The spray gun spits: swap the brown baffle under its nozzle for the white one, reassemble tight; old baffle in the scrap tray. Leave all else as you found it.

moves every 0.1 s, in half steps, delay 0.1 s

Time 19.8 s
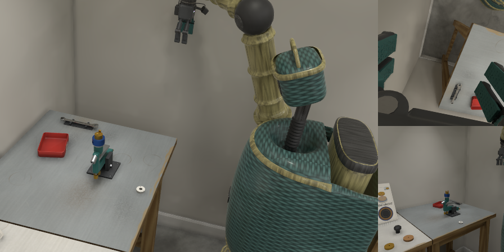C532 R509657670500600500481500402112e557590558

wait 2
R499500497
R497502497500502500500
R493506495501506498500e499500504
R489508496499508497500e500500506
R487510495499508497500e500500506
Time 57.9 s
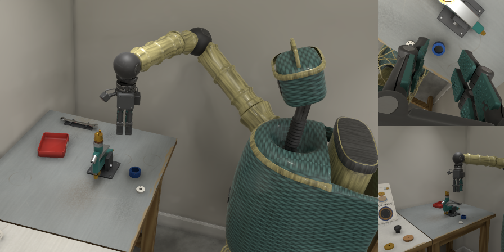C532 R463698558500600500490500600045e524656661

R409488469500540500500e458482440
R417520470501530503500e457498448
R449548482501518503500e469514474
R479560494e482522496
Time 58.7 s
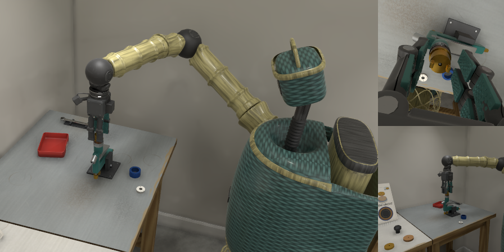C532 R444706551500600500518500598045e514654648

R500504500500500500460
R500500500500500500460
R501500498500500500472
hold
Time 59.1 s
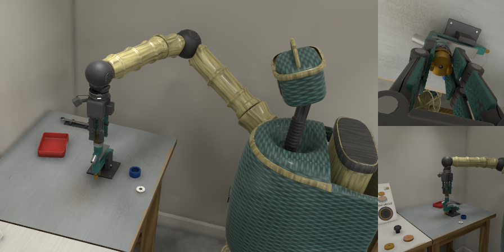C532 R444707551500600500518500598025e513655648

hold
R500488500
R500472500
R499458502e505488498
R495452509e505490498
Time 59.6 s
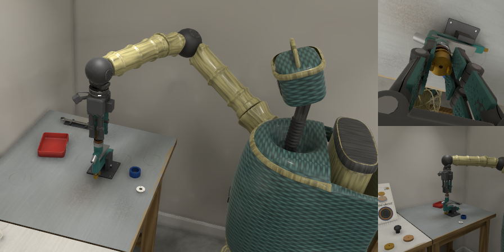C532 R444703552500600500518500598025e514653648

R480462531
R468480554
R461516567
R458550570e505538534
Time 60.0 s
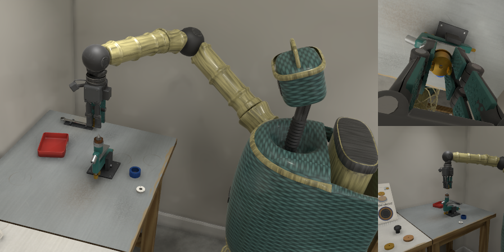C532 R439697560500600500518500598025e516652649

R460574564e500548534
R464584557e501548532
R469586550e501546528
R472588549e499546525
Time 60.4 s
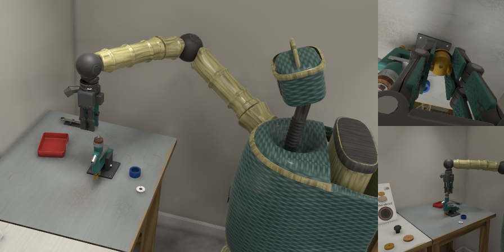C532 R431714573500600500518500598025e516661656

R472592547e500546523
R473590545e499546521
R477590539e498546518
R483586528e497540514
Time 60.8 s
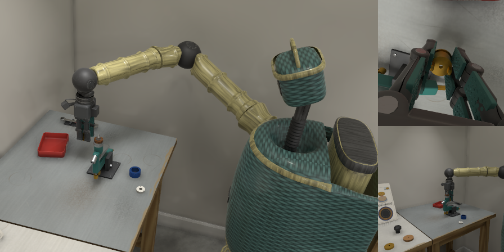C532 R425733584500600500518500598025e516671661

R491578514e495536509
R497566503
R501546498
R501526498
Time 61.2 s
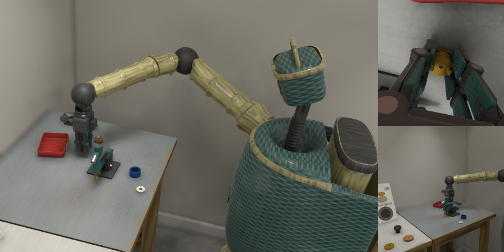C532 R423750587500600500518500598025e515679663

R501512498
R501506498
hold
hold
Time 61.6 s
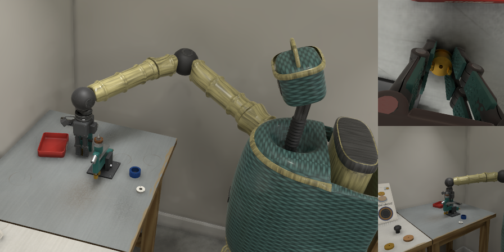C532 R423752587500600500518500598025e514681663

R500500500498500499512
hold
hold
R501500498
R501496498
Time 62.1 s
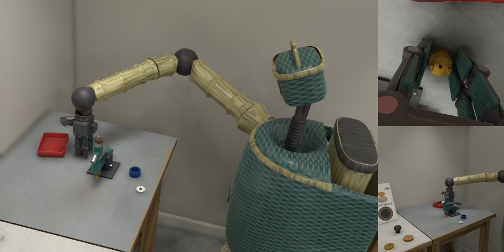C532 R423752587500600499518501598037e514681663

R500474500
R499452502e504486499
R498440506
R494446517
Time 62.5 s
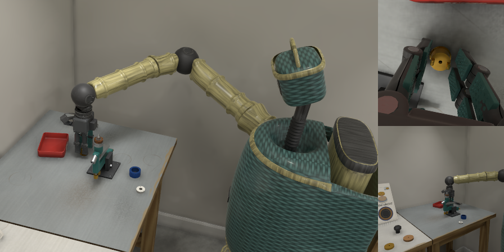C532 R423747587500600499518501598037e515679663

R484456545
R473470573502500501496e517498517
R467482592e520508522
R465490596e517510519
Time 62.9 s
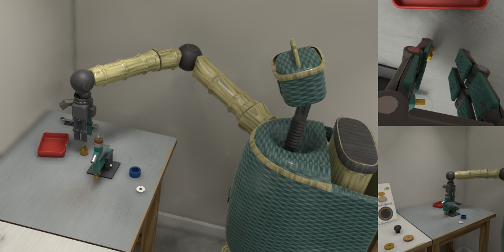C532 R420738596500600500518500598033e518676665

R466494594e514510516
R466494594500500500500e510512514
R466500594
R467506590
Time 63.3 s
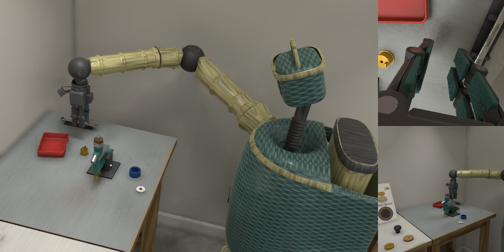C532 R413736617500600500518500598033e521679668

R474516571
R482522551
R491522524e499516504
R497518508
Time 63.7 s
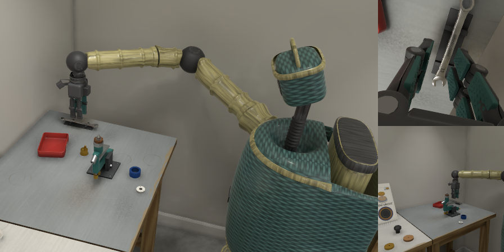C532 R408739633500600499518501598033e522680670

R499512497
R499506497
R501502498
hold
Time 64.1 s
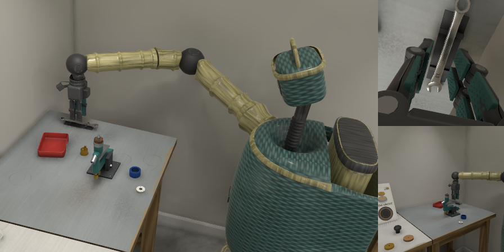C532 R407742634500600500518500598033e521682670

hold
hold
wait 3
R499498496
hold
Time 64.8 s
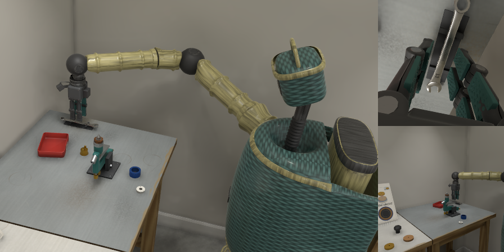C532 R407742634500600500518500598033e521682670

hold
hold
R502514507
R503528514500502500500
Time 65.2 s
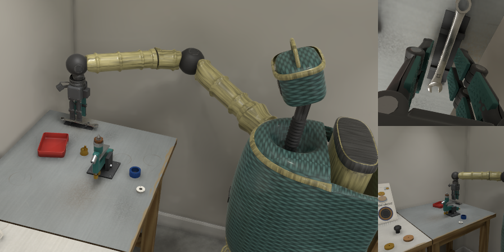C532 R407742634500600500518500598033e521682670

R502536511
R501534504
R499526497e499514502
R501516498e497512501
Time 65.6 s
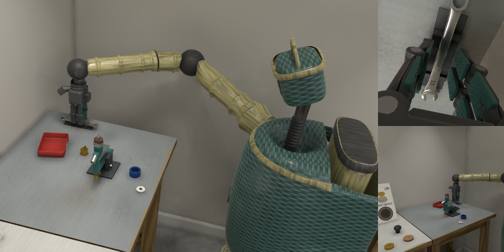C532 R408749636500600500519500598033e522685671

R501508498e499508502
R501504498
R501502498
hold
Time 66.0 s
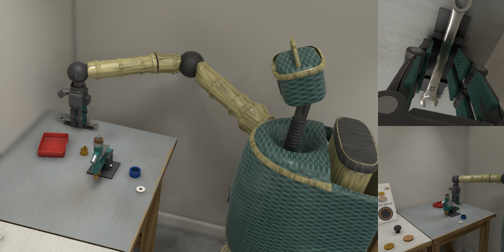C532 R408752636500600500519500598033e522686671

R500500500500500500467
hold
hold
R501498498
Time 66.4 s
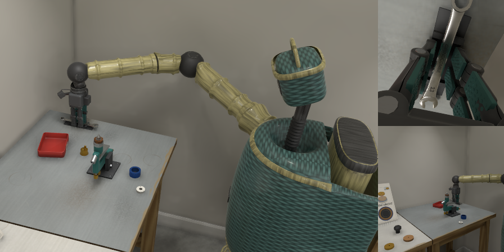C532 R408752636500600500519500598014e522687671

hold
hold
R501472498
R501444496
R505428481e500474494
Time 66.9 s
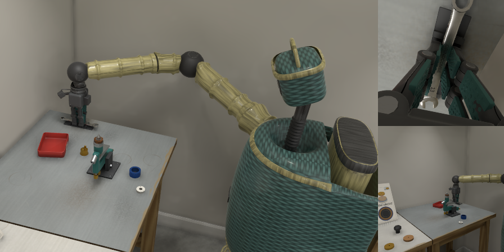C532 R408750636500600500519500598013e522686671

R509428458500504500500
R512434436501508498500
R517436417500510500500
R521440406500510500500e489466477
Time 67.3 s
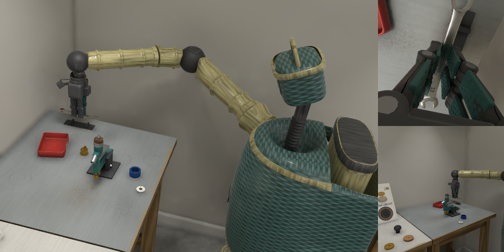C532 R409735628500600500522500598013e521679669

R520444405500512500500e484470473
R519448407501512498500e483470470
R520446405501512498500e483464466
R520446403500512500500e483466466
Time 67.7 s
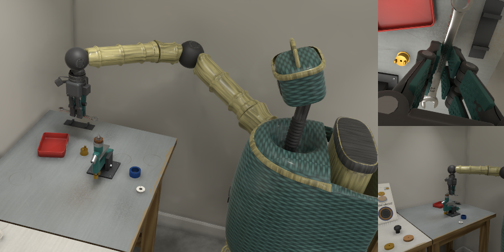C532 R413723608500600500530500595013e519671664

R520446403500512500500e481468463
R521448406498512499500
R520448403498512499500
R520448403500512500500e481462453
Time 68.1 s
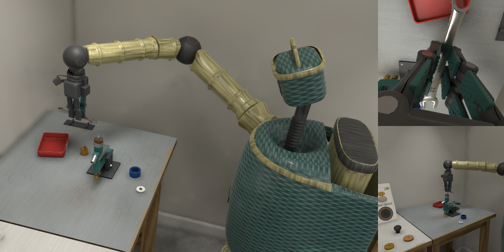C532 R417712587500600500539500592013e515664655

R520452403500510500500e479468452
R518466415500508500500e482472455
R515482429e484482462
R509500457
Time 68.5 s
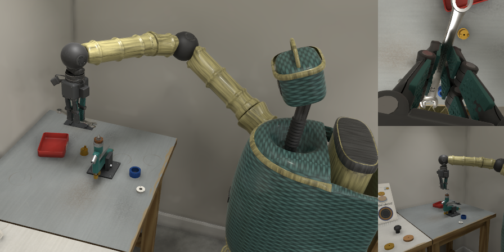C532 R421702567500600500546500589013e510656645

R502510482
R501512498498502499500
R502510501
hold
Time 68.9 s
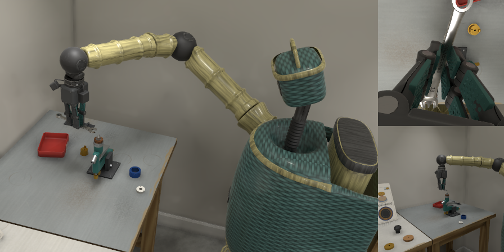C532 R422703561500600500546500589013e509656643

hold
hold
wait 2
R499512497
R501524496
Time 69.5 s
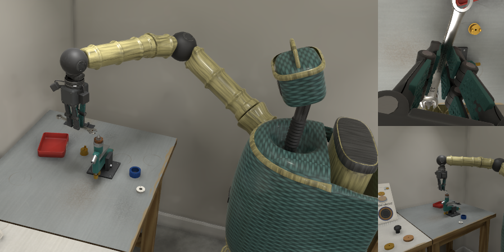C532 R422704561500600500547500588013e509656643

R506524496
R510514495
R513504494
R515502495
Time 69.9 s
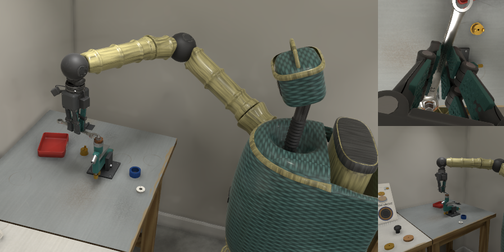C532 R423708560500600500547500588013e509657644

R514500497
R514498497e502504507
R515498495
R515498495
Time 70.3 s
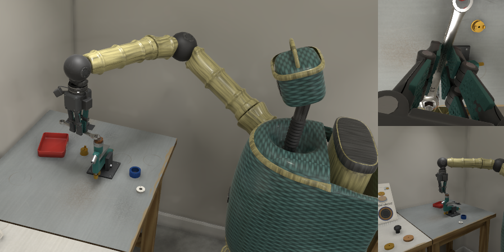C532 R425709560500600500547500588013e510657645

R508498496
hold
hold
hold
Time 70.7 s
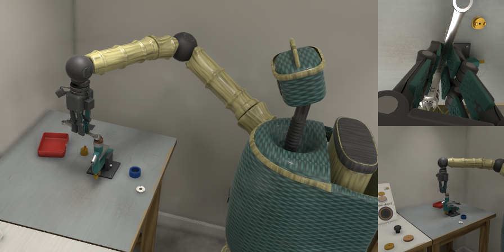C532 R426709560500600500547500588013e510657645

R498500489500486500500
R495500479500470500500
R494500475500464500500
R496500475500466500500e484512486
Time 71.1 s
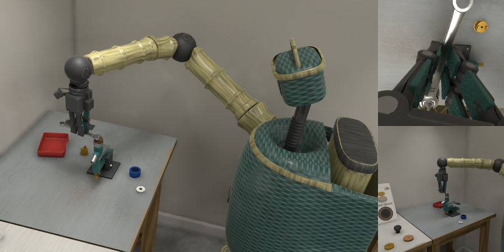C532 R426709558500600500537500593013e508657644

R498500476500466500500
R499500474498464499500
R501498475497464501500
R503498475498466499500
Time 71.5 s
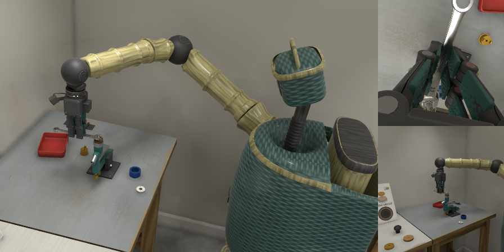C532 R425709553500600500511500599013e505659640

R504500476500466500500e487512489
R504500476500466500500
R506500477498466499500
R508500477498466499500
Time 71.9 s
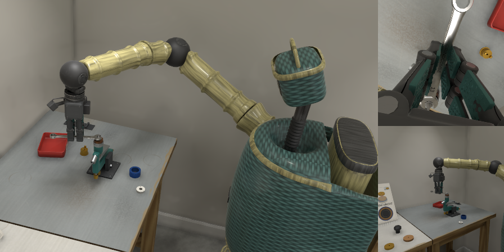C532 R425709548500600501486499599013e503661638

R510498478498466499500
R510498478500468500500e492510493
R507498488500480500500
R504500495
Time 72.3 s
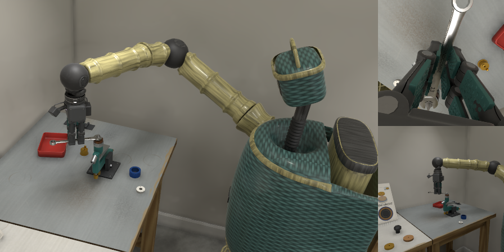C532 R426709543499600500461500592013e501662636

hold
hold
R492500493
R486496486
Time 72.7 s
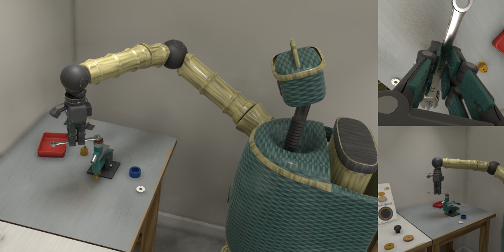C532 R427709543500600500459500591013e501662636

R481482482
R484466486
R487456512
R489456543500502500500e513492517
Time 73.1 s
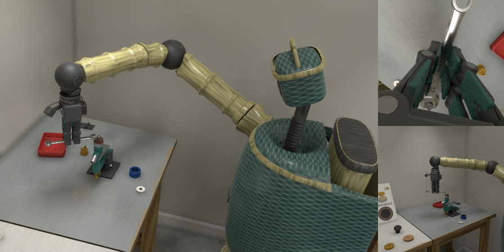C532 R423705540500600500459500591013e499660631

R485474576500508500500e520502539
R485498595500514500500e527510554
R483518600500518500500e528514557
R483530600500520500500e528520557
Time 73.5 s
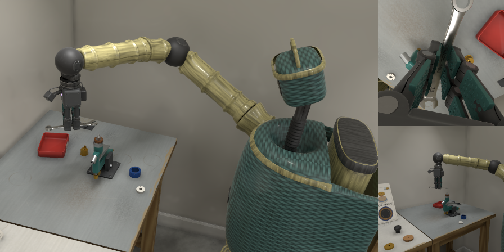C532 R420700554500600500464500593013e503660638

R482540596500520500500e525526554
R483544594500520500500e524528551
R485546595502520501500e523526547
R486546593502518501500e524526545
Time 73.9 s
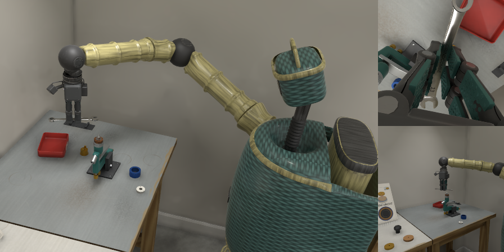C532 R417708575500600499478501598013e509665650

R484548592500518500500e523530542
R484548592500520500500e524528540
R484550592502520501500e524530539
R484546592502520501500
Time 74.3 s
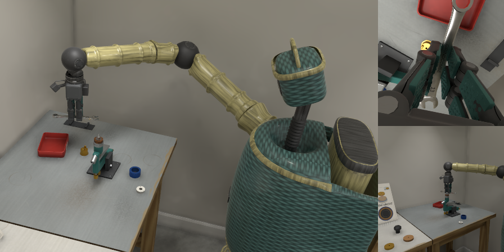C532 R414719596500600499492501600013e514672659

R484548592500518500500
R484548592500518500500e521530531
R484550590502520501500
R485552588502520501500
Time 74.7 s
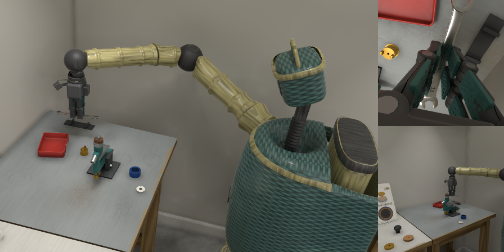C532 R411729616500600499506501600013e519678666

R486556580499516502500
R487560570499510502500e508532518
R493560544e503536514
R498554516502502501500
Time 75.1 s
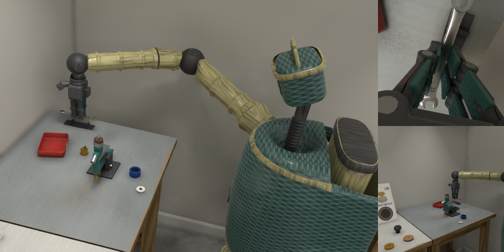C532 R408742633500600499518501598013e522684671

R500538500
R501522496
R501510498
R500506500
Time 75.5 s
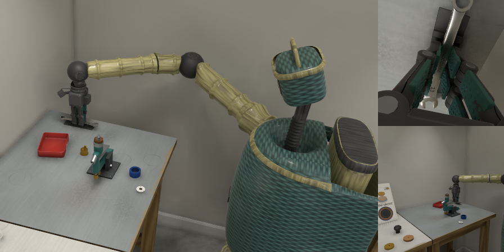C532 R408751636500600500519500598013e522688672

hold
R501500498
hold
hold
R501500498500500500513
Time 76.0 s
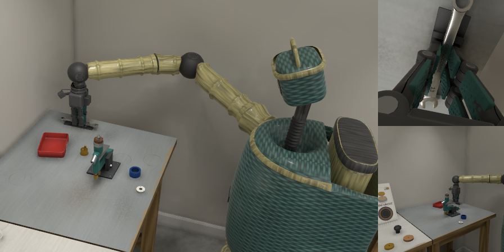C532 R408752636500600500519500598013e522688672

hold
hold
hold
R500484500
